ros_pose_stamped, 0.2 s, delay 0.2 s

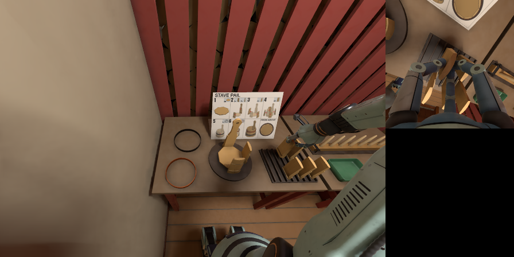R 419 -301 167, 31 2 -95, 1 -100 -2, 8, tips 0 -17 147, 7 6 144, -7 6 145. Base. Camera 51 209 700, 65 -1 -76, -2 -100 0
pose: {position: {x: 0.4195, y: -0.3010, z: 0.1673}, orientation: {x: -0.988, y: -0.004, z: -0.156, w: 0.011}}
gripper: {position: 0.0080}
thumb: {thumb_x: 0.0000, thumb_y: -0.0167, thumb_z: 0.1471}
index: {index_x: 0.0075, index_y: 0.0064, index_z: 0.1444}
middle: {middle_x: -0.0072, middle_y: 0.0062, middle_z: 0.1446}
base: {forward: 0.0000, left: 0.0000, turn_left: 0.000}

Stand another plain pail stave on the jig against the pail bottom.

pose: {position: {x: 0.4182, y: -0.2972, z: 0.2462}, orientation: {x: -0.984, y: -0.093, z: -0.151, w: 0.025}}
gripper: {position: 0.0004}
thumb: {thumb_x: 0.0000, thumb_y: -0.0028, thumb_z: 0.1401}
index: {index_x: 0.0055, index_y: -0.0028, index_z: 0.1413}
middle: {middle_x: -0.0052, middle_y: -0.0039, middle_z: 0.1416}
base: {forward: 0.0001, left: 0.0000, turn_left: 0.000}
